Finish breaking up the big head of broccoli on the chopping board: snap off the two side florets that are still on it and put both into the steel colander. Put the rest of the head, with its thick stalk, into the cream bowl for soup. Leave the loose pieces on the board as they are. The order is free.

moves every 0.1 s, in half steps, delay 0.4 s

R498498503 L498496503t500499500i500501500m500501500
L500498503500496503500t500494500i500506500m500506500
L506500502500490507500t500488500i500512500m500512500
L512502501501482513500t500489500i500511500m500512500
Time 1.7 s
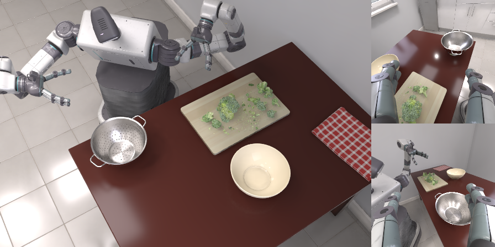C556 R387802495597522513512505401126t500425646i512574647m488574647e310862547 L509808535468557424415519550126t500575645i512426647m488426647e563854616

L514502500502474518500t500491500i500511500m500511500
L516504499502470521500t500493500i500504500m500504500
L516504499501468523500i500504500m500504500e487504525
L516504499501468523500t500502500i500503500m500503500e496506502
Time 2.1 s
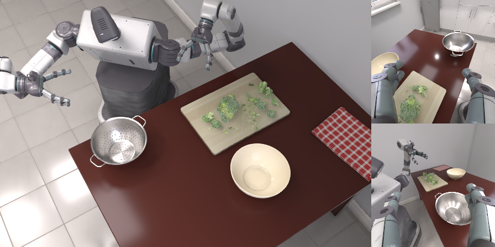C556 R387803495597522513512505401126t500425646i512574647m488574647e310863547 L510809535470556423412516546114t500566646i512435647m488435647e563855617

L517504500503468524500t500489502i500514501m500514501e499508502
L517504500504470522500t500499500i500501500m500501500e500504500
L517504500504468522500t500492500i500506500m500505500e503500492
L517504497502468521500t500504498i500495499m500494499
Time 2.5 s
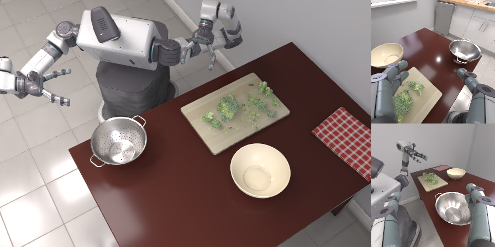C556 R387802495597522513512505401126t500425646i512574647m488574647e310863547 L514810534479553418403500526098t500558646i512442647m488443647e560856624

L517502497501468523500i500496499e496492509
L517504500501468523500t500504499e501498498
L517504500502468521500e505494493
R499498502 L517504497502470521500
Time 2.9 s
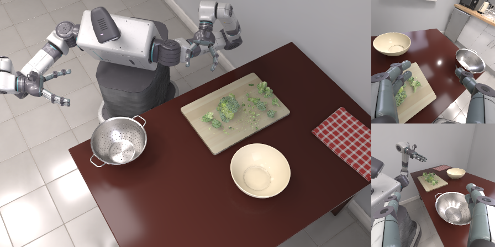C556 R387803495597522513512505401126t500425646i512574647m488574647e310863546 L518812533489552416401484503087t500553647i512449647m488449647e559858624

L517502497503468524500e497482510
L517504500503468524500e505486489
L517504500502468521500e508486486
L517502497502468521500
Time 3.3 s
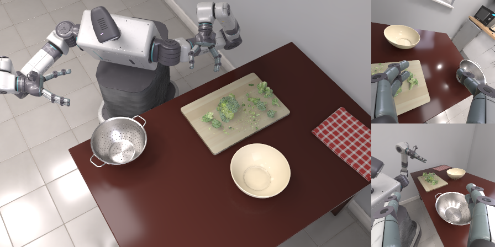C556 R387802495597522513512505401126t500425646i512574647m488574647e310862547 L522813533500552415407468481096t500557645i512445646m488444647e559858624

L518504498504468522500
L518504498503468524500
L516504499501468523500
L517502497502468521500
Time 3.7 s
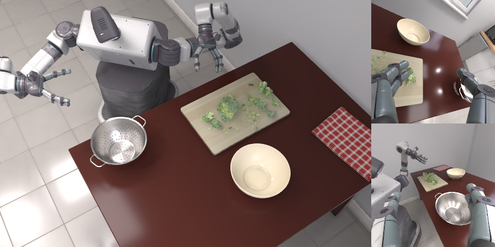C556 R387802495597522513512505401126t500425646i512574647m488574647e310862547 L526814532510555417421454460096t500557645i512445646m488444647e559856625

L517502497502470521500
L518502498502470521500e504474491
L518504498501468523500e514482473
L517504497501468523500e511478478
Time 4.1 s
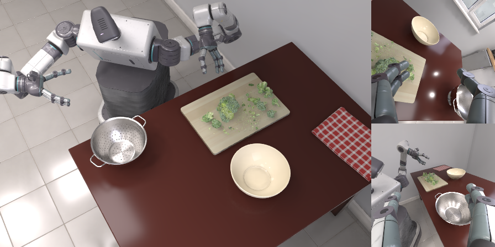C556 R387802495597522513512505401126t500425646i512574647m488574647e310862547 L531816531520558421441443443096t500557645i512445646m488444647e558851628

L517504497502468521500
L516508502503468520500
L513510502503468520500
L513516502502468521500
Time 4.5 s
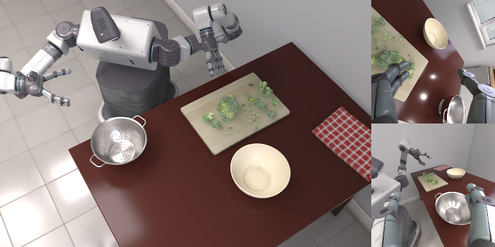C556 R387802495597522513512505401126t500425646i512574647m488574647e310863546 L535817530527563427465436431096t500557645i512445646m488444647e558846628

L512520501503468520500
L509522504503468520500
L510524507504466518500
L510526507504466518500
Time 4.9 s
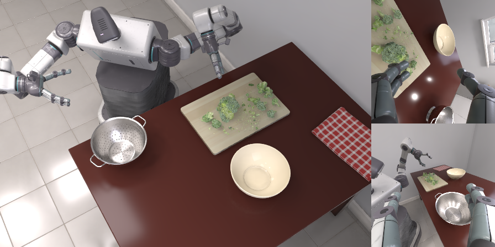C556 R387802495597522513512505401126t500425646i512574647m488574647e310863546 L538820530533570436493434425096t500557645i512445646m488444647e557841628

L508526506504468518500
L508528506504466518500
L510528507504466518500e500476493
L510528507504466518500
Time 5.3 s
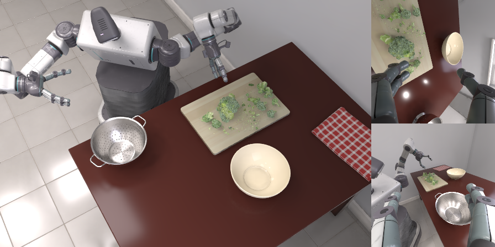C556 R387802495597522513512505401126t500425646i512574647m488574647e310863546 L541826530537576446520437425096t500557645i512445646m488444647e556836630

L511526505504466518500
L509528504504466518500
L508528506504466518500
L510528507503466517500
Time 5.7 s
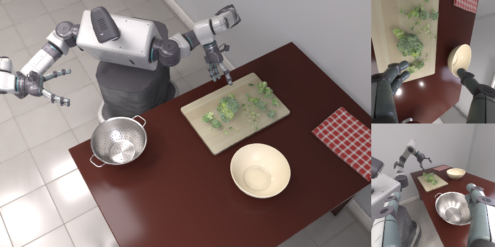C556 R387802495597522513512505401126t500425646i512574647m488574647e310862546 L543832532538582458546444431096t500557645i512445646m488444647e554831631

L510526507503466517500
L510528507503466520500
L510528507503466520500
L511528505504466518500
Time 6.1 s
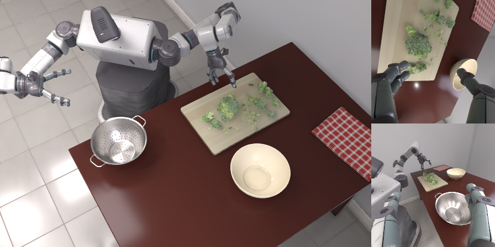C556 R387803495597522513512505401126t500425646i512574647m488574647e310862547 L545839532536589470568454444096t500557645i512445646m488444647e553827631

L511526505504468518500e505490486
L511528505504468518500e505494486
L511528508504466518500e505494489
L510526507504466518500
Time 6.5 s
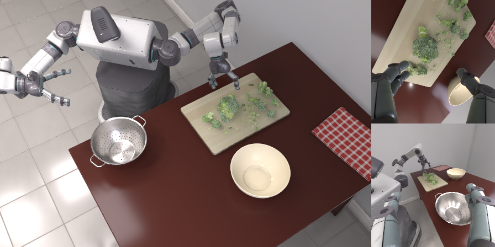C556 R387802495597522513512505401126t500425646i512574647m488574647e310862547 L547846534529594481586465463096t500557645i512445646m488444647e552824631

L511526508503466517500
L511528508503468517500
L508526506504470515500
L507520505504474512500
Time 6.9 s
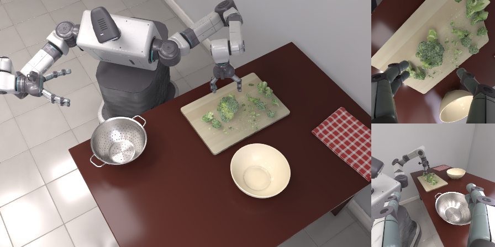C556 R387802495597522513512505401126t500425646i512574647m488574647e310863546 L550852535520597490596478484096t500557645i512445646m488444647e553823630

L507514505502480511500
L504506505500490507500
L500500503500496503500
hold
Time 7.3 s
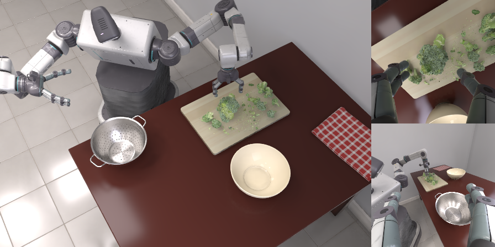C556 R387802495597522513512505401126t500425646i512574647m488574647e310862547 L552859536510599496599490506096t500557645i512445646m488444647e552822630

hold
hold
hold
hold
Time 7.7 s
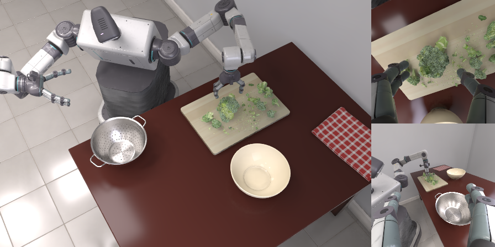C556 R387802495597522513512505401126t500425646i512574647m488574647e310862547 L552860536506600498599494513096t500557645i512445646m488444647e552822630

L499494504
L498492506
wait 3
L500516500
L502536501e505512496
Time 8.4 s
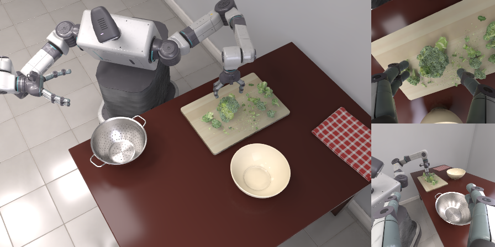C556 R387802495597522513512505401126t500425646i512574647m488574647e310862547 L552860536506600498599494513096t500557645i512445646m488444647e552822630

L502546501e507514497
L502542501e504510498
L500534503e504504498
L500530503e505506496
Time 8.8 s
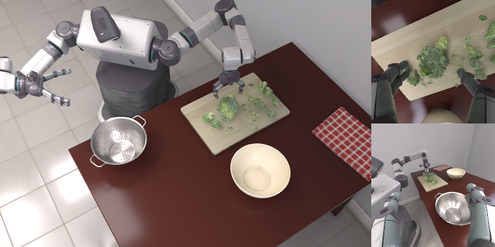C556 R387802495597522513512505401126t500425646i512574647m488574647e310862547 L552862536506600498599494513096t500557645i512445646m488444647e552822631

L500528503
L502524501
L499512502
L499502502
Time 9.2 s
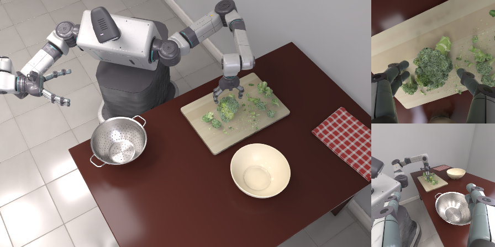C556 R387802495597522513512505401126t500425646i512574647m488574647e310863546 L553871536506600498599494513096t500557645i512445646m488444647e552825632

hold
hold
Lt500492500i500506500m500505500
hold
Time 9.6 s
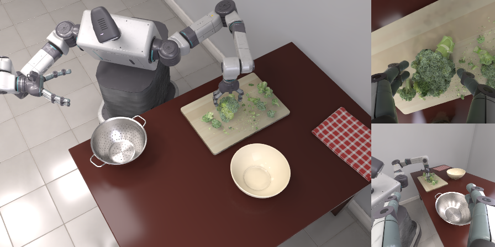C556 R387802495597522513512505401126t500425646i512574647m488574647e310862547 L553876536506600498599494513096t500557645i512445646m488444647e552825632

Li500506500m500505500
Lt500499500i500506500m500505500
Li500506500m500505500
Lt500499500i500506500m500505500
Lt500497500i500505500m500505500
Lt500496500i500505500m500505500
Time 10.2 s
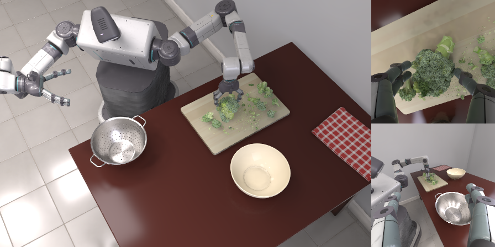C556 R387802495597522513512505401126t500425646i512574647m488574647e310862547 L553876536506600498599494513084t500550645i512450646m488449646e552825632

Lt500496500i500505500m500505500
Lt500501500i500505500m500505500
Li500505500m500505500
Li500505500m500501500
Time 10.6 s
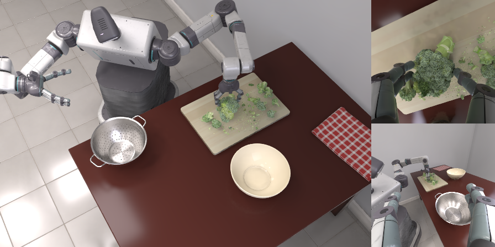C556 R387802495597522513512505401126t500425646i512574647m488574647e310862547 L553876536506600498599494513077t500549645i512457646m488454646e552825632

Li500505500m500499500
Li500505500m500499500
Li500505500
Li500505500
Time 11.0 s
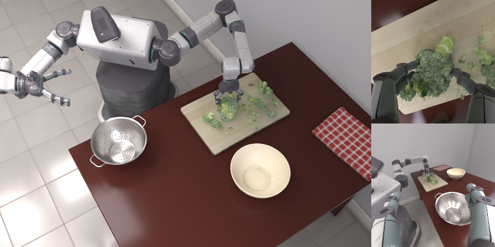C556 R387802495597522513512505401126t500425646i512574647m488574647e310862547 L553876536506600498599494513071t500549645i512462646m488459646e552825632

Lt500498500i500500501m500501500
Lt500485499i500509498m500510499
Lt500471496i500518495m500520497
Lt500463492i500526492m500527495
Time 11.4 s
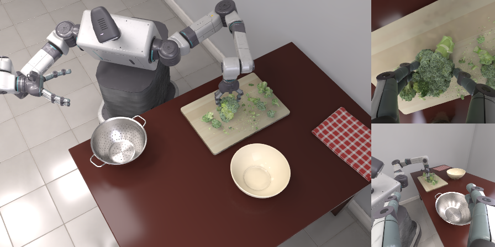C556 R387802495597522513512505401126t500425646i512574647m488574647e310862547 L553876536506600498599494513069t500549645i512467646m488458646e552825632

hold
Lt500463491i500528492m500528494
Lm500527494
hold
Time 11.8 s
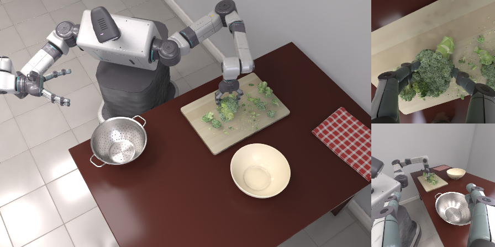C556 R387802495597522513512505401126t500425646i512574647m488574647e310862547 L553876536506600498599494513063t500545645i512470646m488461646e552825632

hold
hold
hold
hold
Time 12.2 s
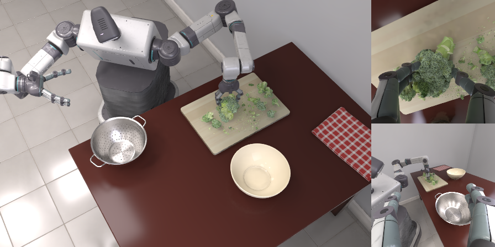C556 R387802495597522513512505401126t500425646i512574647m488574647e310862547 L553876536506600498599494513061t500544645i512471646m488463646e552825632

R498496499493500500500t500501500i500499500m500499500 L499476502
R497494493484498498500t500506500i500494500m500494500 L499454502
R497492490477496498500t500512500i500488500m500488500 L499432502
R498492486471496496500t500511500i500489500m500489500 L494416501e508486479
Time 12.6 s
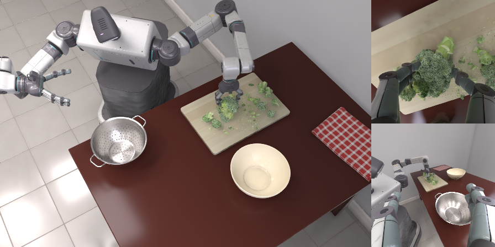C556 R387802495597522513512505401126t500425646i512574647m488574647e310862547 L553876536506600498599494513061t500544645i512471646m488463646e552825632

R496492485468496497500t500509499i500490499m500490499 L479408492500504507500e516486464
R496492482465496497500t500507500i500489500m500489500 L458410480501506516500e524484449
R496492482465496497500t500506500i500496500m500496500 L438430466502508521500
R496492482465496497500t500506500i500495500m500495500 L424448458503510527500
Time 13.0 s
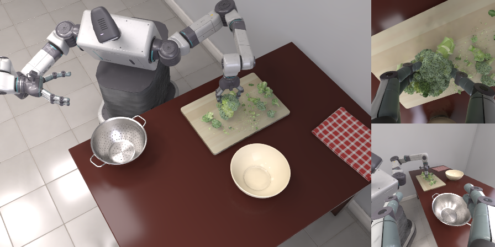C556 R387802493597523512514493401113t500434646i512564647m488564647e312862545 L553866536506600498599494513058t500543645i512472646m488464646e552823630

R496492482465496497500t500501500i500498500m500498500 L416458455504510530500
R497492483465496497500t500509501i500488500m500488500 L416462455504510530500e517476431
R496492485465496497500t500500499i500498500m500498500 L414460456502510531500e514476429
R494492484465496497500t500505500i500496500m500496500 L415460457501510530500
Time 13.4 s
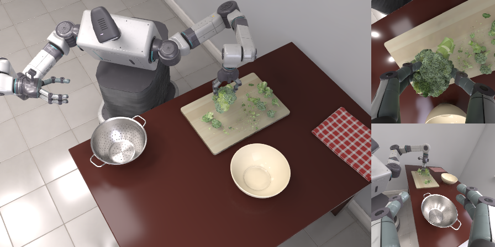C556 R386801490597523509516471406095t500442646i512554647m488554647e314861543 L546851532497600498600503509058t500543645i512472646m488464646e556821623

R497490483465496497500t500499500i500504500m500504500 L416462455501510530500
R497490483465496497500 L416462452502510531500
R497492483467496498500t500499500 L416462455502510531500
R496492482467496498500 L415460457502510531500
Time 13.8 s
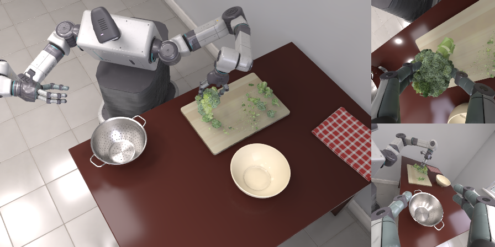C556 R386800485597523507518448416082t500449646i512547647m488547647e317860542 L528844522476597502597524502058t500543645i512472646m488464646e560817609

R494492484465496497500 L415460457502510531500
R494492484466496496500 L416462455501510530500
R496494485468496497500 L421464459501508530500e495522413
R496492488470496498500 L428468463500508527500e487498432
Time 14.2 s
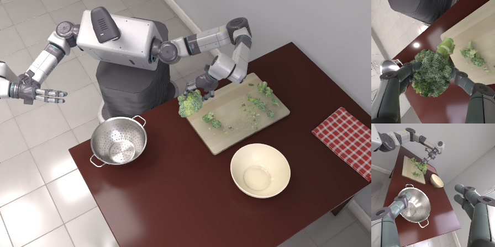C556 R385799481597523504519429432086t500448646i512551647m488551647e319859540 L510836512456590507590544496058t500543645i512472646m488464646e564819592

R496492488470496498500 L428468463500508527500
R498490486468496497500 L422464462502510528500
R496492485468496497500 L417462458501510530500
R496492482468496497500 L414462456501510530500
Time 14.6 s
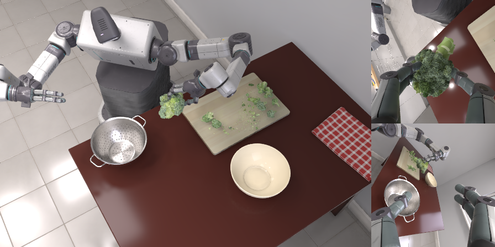C556 R385798476598521502519415452086t500448646i512551647m488551647e322858539 L493829502439578512578562491058t500543645i512472646m488464646e564823573

R496492482467496498500 L415464454502508531500
R497492483465496497500 L412464455502510531500
R497492483465496497500 L414464456501510530500
R497492483465496497500 L411462456501510530500
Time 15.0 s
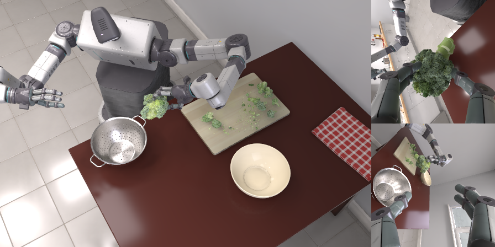C556 R384796473598519500519405473086t500448646i512551647m488551647e324856537 L477822493426565518563576487058t500543645i512472646m488464646e559814564

R507492483465496497500 L409462455502508531500
R524496483466496496500 L412464455502508531500
R548500485472498497500 L415464457502510531500
R567504492484498498500 L419466459502508528500
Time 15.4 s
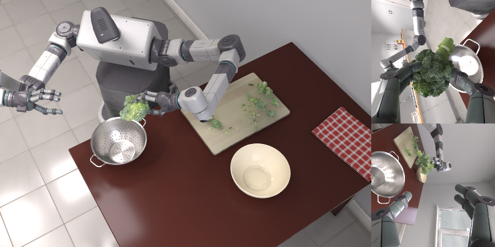C556 R384796468598517499517402498086t500448646i512551647m488551647e327854536 L459814483416547526545588485058t500543645i512472646m488464646e550806553

R567506499493500500500 L430470467501506526500
R550504502 L449476478501504520500
R529500504 L468484490499504512500
L484490498
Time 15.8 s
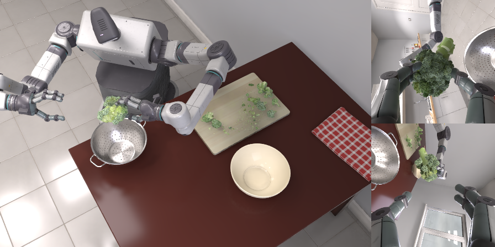C556 R389795464599515498515403521086t500448646i512551647m488551647e331854534 L441807473410527533523596485058t500543645i512472646m488464646e538802539

hold
R498498503
L500498503502498501500
L499498502
